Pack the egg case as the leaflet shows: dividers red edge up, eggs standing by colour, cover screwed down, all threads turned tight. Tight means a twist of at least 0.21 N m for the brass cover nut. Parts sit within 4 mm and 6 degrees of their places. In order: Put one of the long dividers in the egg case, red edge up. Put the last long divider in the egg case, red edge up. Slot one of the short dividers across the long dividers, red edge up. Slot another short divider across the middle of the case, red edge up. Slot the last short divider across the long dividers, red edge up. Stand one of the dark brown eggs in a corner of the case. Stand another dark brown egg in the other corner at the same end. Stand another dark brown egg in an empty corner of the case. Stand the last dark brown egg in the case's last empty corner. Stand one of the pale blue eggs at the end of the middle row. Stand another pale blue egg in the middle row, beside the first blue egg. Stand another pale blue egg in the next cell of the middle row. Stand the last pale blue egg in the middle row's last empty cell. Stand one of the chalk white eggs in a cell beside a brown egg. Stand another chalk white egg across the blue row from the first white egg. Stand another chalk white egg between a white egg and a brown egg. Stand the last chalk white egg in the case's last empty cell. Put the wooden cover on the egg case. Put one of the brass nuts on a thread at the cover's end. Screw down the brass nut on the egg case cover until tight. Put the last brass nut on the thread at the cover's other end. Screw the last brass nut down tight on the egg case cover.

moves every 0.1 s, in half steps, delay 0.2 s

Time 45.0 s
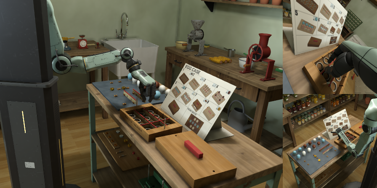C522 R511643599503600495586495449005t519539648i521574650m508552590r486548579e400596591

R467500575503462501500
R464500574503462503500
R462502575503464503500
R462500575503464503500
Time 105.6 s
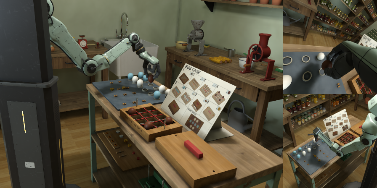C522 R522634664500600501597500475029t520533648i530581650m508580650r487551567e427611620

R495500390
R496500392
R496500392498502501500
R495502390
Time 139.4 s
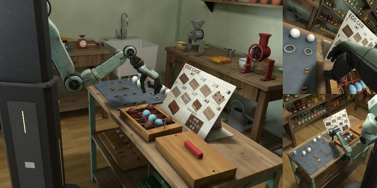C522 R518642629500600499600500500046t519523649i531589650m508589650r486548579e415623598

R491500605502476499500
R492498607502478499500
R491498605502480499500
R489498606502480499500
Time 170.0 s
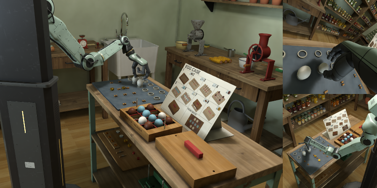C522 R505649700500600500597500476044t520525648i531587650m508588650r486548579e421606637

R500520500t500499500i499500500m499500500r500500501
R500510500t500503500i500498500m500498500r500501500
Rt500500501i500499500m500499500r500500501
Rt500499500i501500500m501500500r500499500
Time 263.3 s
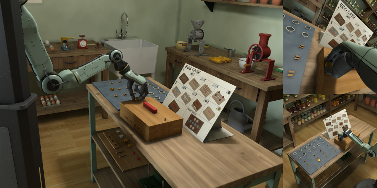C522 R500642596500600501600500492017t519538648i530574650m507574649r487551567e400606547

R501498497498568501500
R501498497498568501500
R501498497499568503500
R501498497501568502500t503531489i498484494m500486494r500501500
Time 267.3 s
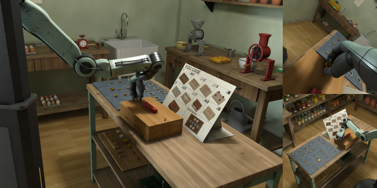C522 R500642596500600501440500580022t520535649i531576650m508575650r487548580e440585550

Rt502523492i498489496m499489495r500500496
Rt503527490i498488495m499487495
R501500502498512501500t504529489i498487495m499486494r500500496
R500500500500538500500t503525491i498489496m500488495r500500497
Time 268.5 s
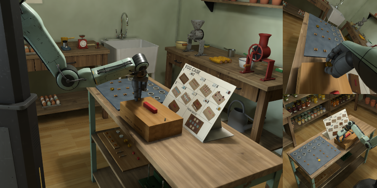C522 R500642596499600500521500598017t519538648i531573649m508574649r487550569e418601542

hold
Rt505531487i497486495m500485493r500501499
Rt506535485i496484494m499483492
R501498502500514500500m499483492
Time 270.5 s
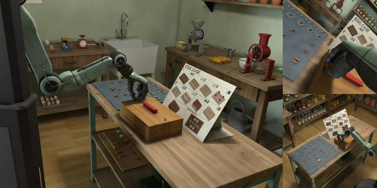C522 R500642596500600500589500545016t515538648i531573649m507574649r487552567e400607542

R502498499499518498500t514535485i496484494
R502498499500524500500
hold
hold
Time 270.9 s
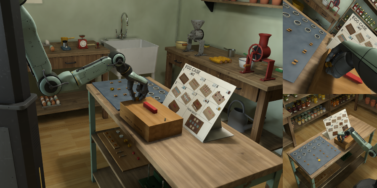C522 R500642596500600500594500535016t515538648i532573649m507574649r487552567e399607543

R502498499498516501500
R502498499498528501500
R502498499500520500500t516535485i496483493
hold
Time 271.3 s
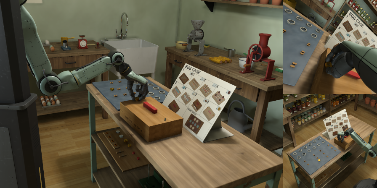C522 R500642596500600500597500525016t515538648i532573649m507573649r487552567e399607544

hold
Rt513527490i496487495m500488494
Rt504509498i498496499m500496499
Rt500499500i500501500m500501500
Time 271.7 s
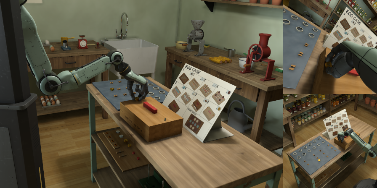C522 R500642596500600500597499523017t515538648i532573649m507574649r487552567e399607544

hold
Rt501500500i500501500m500501500
Rt501500500m500501500
Rt501499500i500502500m500503500
Rt502494500i500507500m500507500r500499504
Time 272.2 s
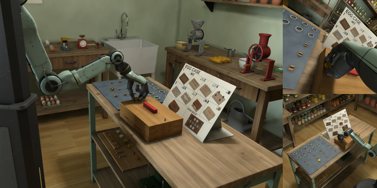C522 R500642596500600500598500522021t514535648i532575650m507575649r487552567e399607544

Rt504493500i499509500m501506500r500498506
Rt504495500i499505500r500499507
Rt503499500i499501500r500499507
Rm501501500r500499506
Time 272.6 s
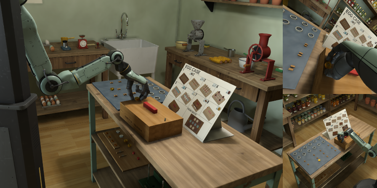C522 R500642596500600500598500522035t518529648i532583650m507581649r487550573e399607544

Rr500499505
hold
hold
R500476500
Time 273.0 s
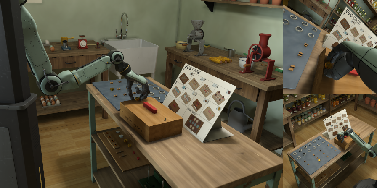C522 R500642596500600500598500522034t519529648i531582650m508582649r487549579e399607544

R496454508
R480456538
R465472568499498503500
R456486587
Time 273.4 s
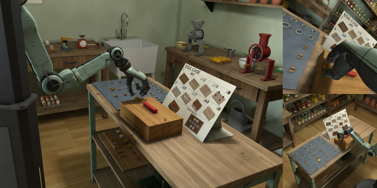C522 R498635600500600500598500522034t519529648i531582650m508582650r487549580e400606546

R452494595500498500500
R450500595500498500500
R452500595500498500500
R452498595500496500500
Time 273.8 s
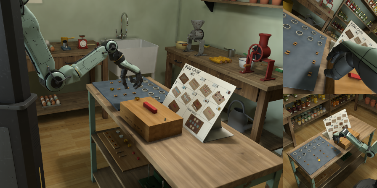C522 R488633620500600499597500523034t519529648i531582650m508582650r487549580e400605553

R451500593
R452500595503498501500
R452500595503498501500
R449500593
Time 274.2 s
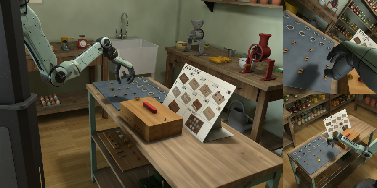C522 R477633641500600499597500525034t519529648i531582650m508582650r487549580e400602564

R449500593500496500500
R452502595
R453510592
R457532583503498501500
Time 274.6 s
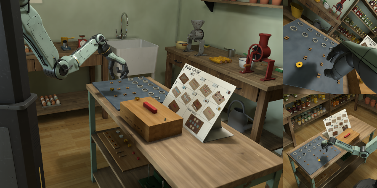C522 R466634662500600499596500527034t519529648i531582650m508582650r487549580e399597576

R463552570
R477562547502498499500
R487564525
R495554510
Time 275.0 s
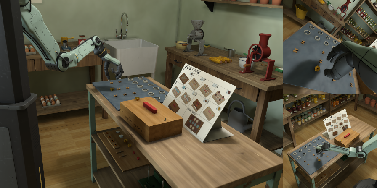C522 R459644678500600499596500528034t519529648i531582650m508582649r487549580e398591586

R501536502
R501518497
hold
hold
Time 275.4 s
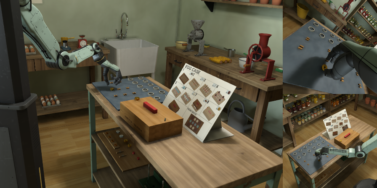C522 R458652679500600500596500528034t519529648i531582650m508582649r487549580e398591587

hold
R500518500t500501500m500499500
R500534500
R500536500t501505500i499498500m500498500r500500499
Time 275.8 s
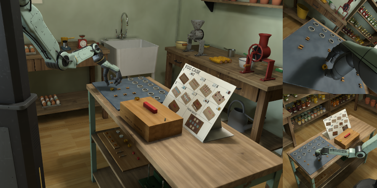C522 R458654679500600500596500528034t519530648i531582650m508582649r487549580e398591587

R500528500t500502500i500498500m500498500r500499500
R500518500t500503500i500496500m500496500
R500510500t500499500i500501500m500501500r500500501
Rt500503500i500499500m500499500r500500499
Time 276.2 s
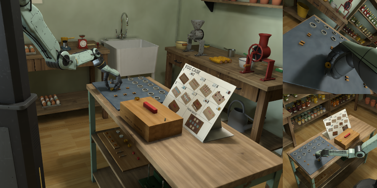C522 R458660679500600500596500528028t520533648i531580650m508580649r487548579e398590587

Rt500499500m500499500r500501500
Ri500501500m500500501
Rt500504500i500498500m500498500r500500499
Rt501508499i499497500m500497499r500500496
Rt500501501i500498501m500497500r500500501
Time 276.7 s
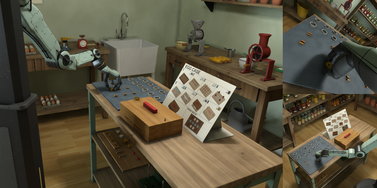C522 R458661679500600500596500528027t519533648i531580650m508579650r487549579e398590587

Ri500496500m500500501r500500502
Rt500502499i500499499m500499499r500500502
Rt501508498i499497499m500497499r500500497
Rt501507498i500499499
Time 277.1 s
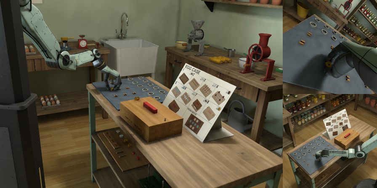C522 R458661679500600500596500528023t520535649i531576650m508577650r487549580e398590587

R500496500t500504499r500500496
R499476498t500504499i500497499m500497499r500500497
R501450497t500506498r500500497
R504426492i499496499m500496498r500500497
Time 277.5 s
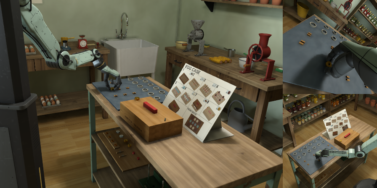C522 R458659679500600500596500528021t520537648i531577649m508577650r487549575e398591587

R508412485t500508498r500501497
R519412467t501509498i499495499m499495498r500501497
R528422449498498501500r500501497
R535444437498488501500t501510498r500501497
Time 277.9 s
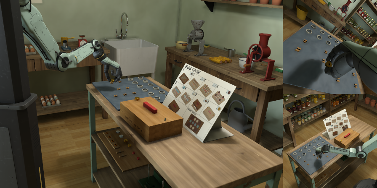C522 R461638674500600500596500528020t520537648i531576649m508576649r487550571e398593583

R539464429498478501500i499495499m500495498
R545482421498476501500
R550492413500476500500t501510497i499494498m500494498r499501499
R551498409500476500500
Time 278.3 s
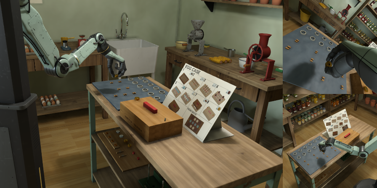C522 R468632660500600500591500541020t520538648i530577650m508576649r487550568e400598572

R551500409500478500500
R551500409498480501500
R551500409498482501500
R550500411500482500500
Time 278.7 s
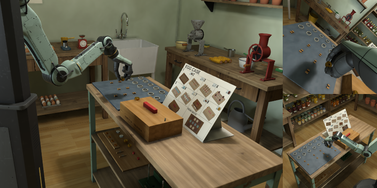C522 R481631637500600500582500558019t520537648i530576649m508575649r486551568e402603559

R550500411500480500500
R551500409498480501500
R551500409498482501500
R551500409500482500500
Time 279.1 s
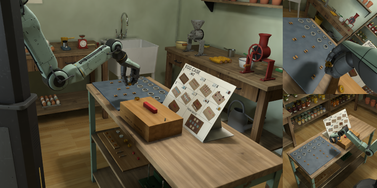C522 R492631616500600500572500569019t520537648i530576649m508575649r486551568e405604550

R552500411500480500500
R550500411498480501500
R549500409498480501500
R551500409500480500500
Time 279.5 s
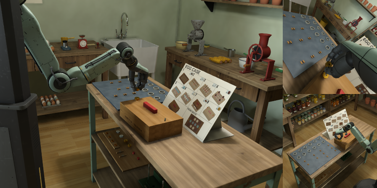C522 R503631596500600500560500580019t520537648i530576649m508575649r486551568e411603544

R552498411500482500500t500511497i500495499
R549498409498482501500
R549500409498480501500
R552500411500480500500
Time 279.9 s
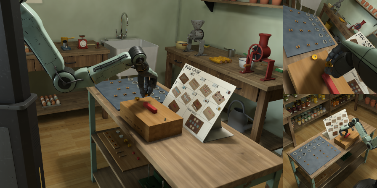C522 R513631578500600500549500587019t519537648i531576649m508575649r486551568e422599537

R552500411500480500500
R549498409498480501500
R549498409498482501500
R550498411499482498500
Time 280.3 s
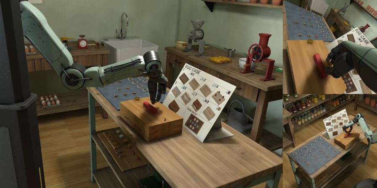C522 R525632558500600500535500594019t519537648i531576649m508576649r486551568e435591529

R547500416499482498500
R539504429498484501500
R529510445498488501500
R517518467
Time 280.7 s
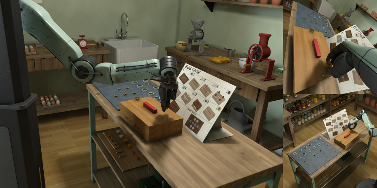C522 R535632540500600500521500598019t519537648i531576649m508576649r486551568e448579520

R508522487499498498500
R501516497
hold
hold
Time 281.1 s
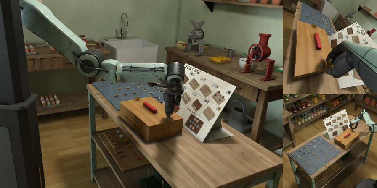C522 R537636535500600500518500598019t519537648i531576649m508576649r486551568e452575518

hold
R487504500500484500500
R475508500500470500500
R481510500500468500500
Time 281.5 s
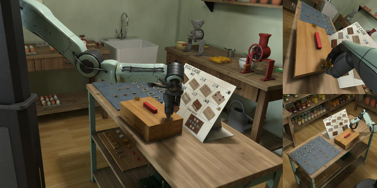C522 R536637535500600500513500599019t519537648i531576649m508576649r486551568e452574518

R494510500498472501500
R500506500498480501500
R501504502500488500500
R498506501t502511498m500494498
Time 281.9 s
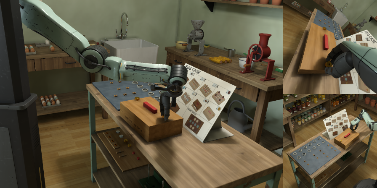C522 R534639535500600499493501600019t519537648i531576649m508576649r486551568e457568518

R498506501
hold
hold
hold
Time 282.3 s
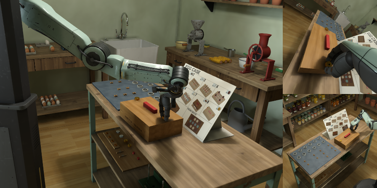C522 R534640536501600500491500600019t519537649i531576649m508576649r486551568e458567518

R500502500t502520494i498490497m500490496r501500501
R500506500t504532488i497484495m499484493
R500506500t504534486i497482494m499483492
R500506500500502500500t504535485i497481493m499482491r500500499
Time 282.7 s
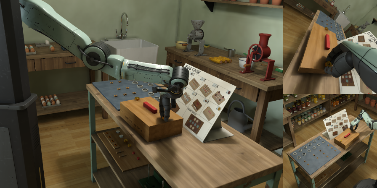C522 R534641535500600500491500600018t519538649i531575649m508575649r486551568e458567518

R500504500500516500500
R499500498500532500500m499482492
R497500499500538500500
R498502501500544500500
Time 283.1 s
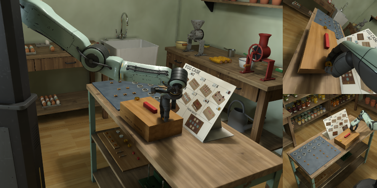C522 R534641535500600500503500600017t520539648i531575650m508575649r487551567e454572518

R500502500500552500500
R498500501500558500500
R498500501499564498500
R500502500499568498500
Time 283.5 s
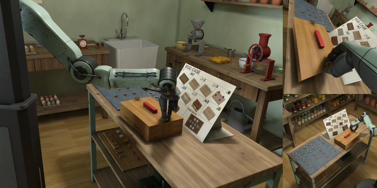C522 R534641536499600500540501592017t519539648i531575649m506574649r487551567e442585519

R500500500499570498500
R500500500500570500500
R500502500500568500500
R500502500499564498500
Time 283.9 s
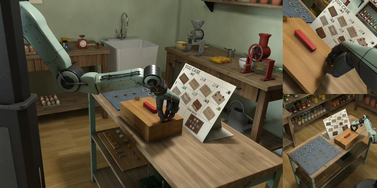C522 R533642536499600500585501553017t519539648i531575649m506574649r487551567e428596524

R500500500499562498500
R500500500500562500500
R500502500498562501500
R502500499498562501500
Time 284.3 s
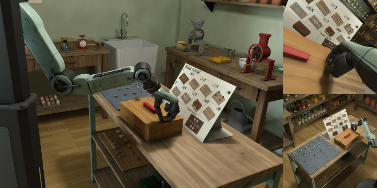C522 R533642536500600501599500513017t519539648i531575649m506574649r487551567e420601529

R500500500500560500500
R500500500500562500500
R502500499498564501500
R502502499498566501500
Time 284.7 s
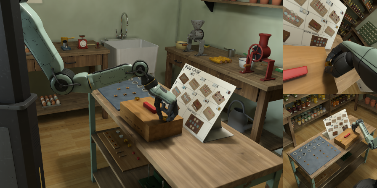C522 R533642536500600501592500460017t520539648i531575649m506574649r487551567e419601534

R502500499498570501500
R501500497498570501500
R501502497500570500500
R501500497501572502500
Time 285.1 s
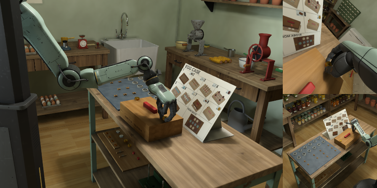C522 R534642536500600500564500423017t519538648i531575649m506573649r487551567e427596540

R501500497501570502500
R501502497499566503500
R501502497499562503500
R501502497501556502500
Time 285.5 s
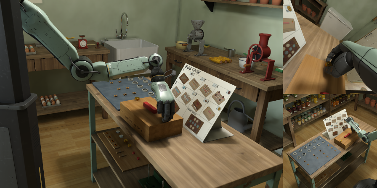C522 R534642536501600500516500401017t519538648i531574649m506573649r487551567e441585546

R499500498501548502500
R499500498501542502500
R501502497503536501500t502522493i498489497m501490496
R499500498503526501500t500504499i500498499m500498499
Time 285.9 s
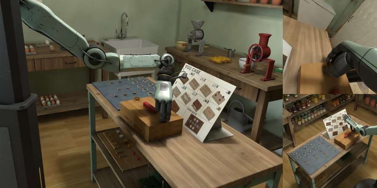C522 R534642536500600499478499402017t519538648i531574649m506573649r487551567e453572549

R499498498501516502500t500499500i500501500m499500500
R499500498m499500500
Rt501500500i500501500m500501500
Ri500502500
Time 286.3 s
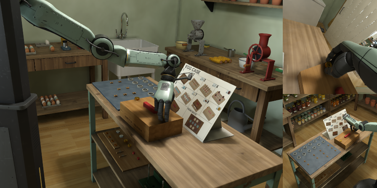C522 R534641536500600500465500406021t518535649i531575649m506575649r487551567e459564549

Rt501498499i500504500m500504499
Rt502494499i500507500m501507500r500498505
R500500500502492499500t502494500r500499506
R500500500502478499500t501496500i500503500r500500508
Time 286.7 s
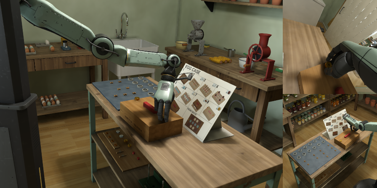C522 R534641536500600500465500406027t519533648i531579649m506578649r487551568e459564549

R498500501500468500500t500500501i500500501m501501501r500499507
R498500501500464500500
R498500501500458500500r500498504
R498500501499446498500
